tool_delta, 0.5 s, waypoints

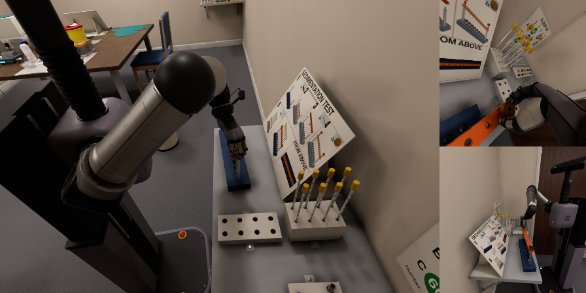R 10 461 479, -1 100 0, 41 0 -91, 26, tips 12 21 105, 21 59 105, 6 60 105, -8 34 52. Base. Camera 1437, -6 67 74, 100 9 0

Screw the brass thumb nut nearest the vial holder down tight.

R499501501499500366505t500497500i499502500m500503500r500500500 B500500500
